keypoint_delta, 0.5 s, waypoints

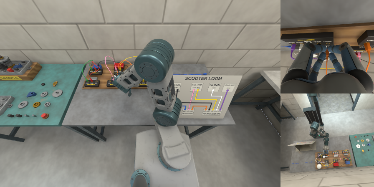R -47 611 537, 12 74 67, -65 -45 61, 17, tips 0 -16 157, 15 0 156, 0 20 157, -18 0 157. Base. Head 2 56. Camera 1535, 0 83 56, 100 0 0

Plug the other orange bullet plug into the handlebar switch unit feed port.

R500512503497499504503503498t500500500i500500500m500497499r504500499 B500500500
